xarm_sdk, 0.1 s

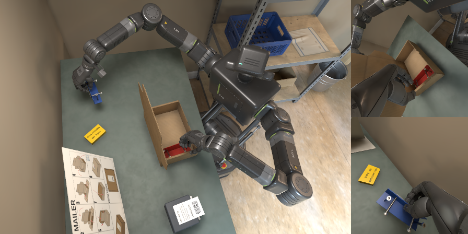R 605 -469 939, -12 2 -99, 98 -18 -12, 3, tips 16 39 125, 22 58 125, 4 57 125, -12 56 121, -27 54 110. L 437 68 966, 36 -1 -93, 34 93 12, 18, tips 15 -30 124, 21 -63 125, 4 -63 126, -12 -64 122, -27 -66 109. Base. Camera 795 247 1960, -36 -30 -88, -75 65 9
right.set_servo_cartesian([605.0, -469.0, 939.1, -173.3, 0.2, 79.6])
right.set_gripper_position(27)
right.move_thumb(16.2, 39.1, 124.5)
right.move_index(21.6, 57.5, 125.3)
right.move_middle(4.2, 56.7, 124.7)
right.move_ring(-11.9, 55.5, 121.1)
right.move_little(-27.1, 54.5, 109.7)
left.set_servo_cartesian([436.8, 68.4, 965.5, 172.6, 19.7, 157.5])
left.set_gripper_position(162)
left.move_thumb(14.9, -30.0, 124.1)
left.move_index(20.9, -63.3, 125.5)
left.move_middle(4.3, -63.3, 125.5)
left.move_ring(-12.0, -64.2, 121.9)
left.move_little(-27.3, -65.8, 109.2)
base.move(0.0, 0.0, 0.0)

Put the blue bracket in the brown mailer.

right.set_servo_cartesian([564.6, -453.4, 941.5, -172.7, -0.1, 89.5])
right.set_gripper_position(0)
right.move_thumb(16.2, 58.1, 116.5)
right.move_index(20.6, 46.6, 121.3)
right.move_middle(3.9, 51.9, 122.3)
right.move_ring(-11.8, 55.2, 120.9)
right.move_little(-27.0, 54.5, 109.7)
left.set_servo_cartesian([437.4, 68.7, 965.1, 172.7, 19.7, 157.5])
left.move_thumb(15.0, -30.8, 124.1)
left.move_index(21.1, -63.3, 126.2)
left.move_ring(-12.0, -64.3, 121.9)
base.move(0.0, 0.1, 0.0)
